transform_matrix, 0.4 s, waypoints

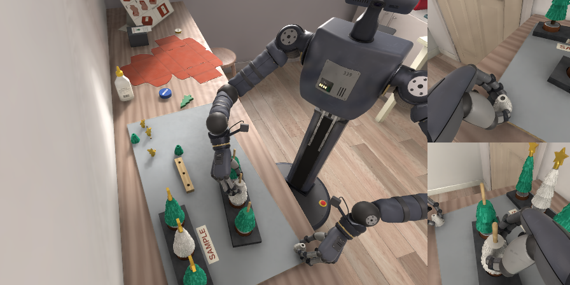R 588 -53 143, -19 54 -82, 94 33 0, 36, tips 15 19 124, 24 68 125, 6 71 125, -10 41 64, -21 39 57. L 575 215 37, 19 -54 -82, -94 -33 0, 22, tips 15 -26 125, 24 -62 125, 6 -64 126, -9 -40 64, -21 -39 58. Base. Camera 986 184 883, -49 -43 -75, -67 74 1
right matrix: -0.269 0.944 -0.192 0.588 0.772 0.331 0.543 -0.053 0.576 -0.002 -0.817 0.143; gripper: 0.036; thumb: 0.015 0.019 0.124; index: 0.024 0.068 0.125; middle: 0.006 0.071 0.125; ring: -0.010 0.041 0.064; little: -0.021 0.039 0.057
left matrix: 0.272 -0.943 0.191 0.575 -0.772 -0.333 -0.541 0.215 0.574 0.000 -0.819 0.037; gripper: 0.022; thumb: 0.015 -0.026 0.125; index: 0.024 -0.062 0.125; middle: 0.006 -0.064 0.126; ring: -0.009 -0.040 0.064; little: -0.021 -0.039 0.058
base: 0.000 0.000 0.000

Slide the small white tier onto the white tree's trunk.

right matrix: -0.269 0.944 -0.192 0.588 0.772 0.331 0.543 -0.052 0.576 -0.002 -0.818 0.138; gripper: 0.038; thumb: 0.015 0.017 0.124; index: 0.024 0.070 0.125; middle: 0.006 0.073 0.125; ring: -0.010 0.041 0.063
left matrix: 0.273 -0.943 0.191 0.576 -0.772 -0.333 -0.542 0.203 0.574 0.001 -0.819 0.070; gripper: 0.007; thumb: 0.015 -0.030 0.124; index: 0.024 -0.060 0.126; middle: 0.007 -0.060 0.125; ring: -0.010 -0.040 0.063
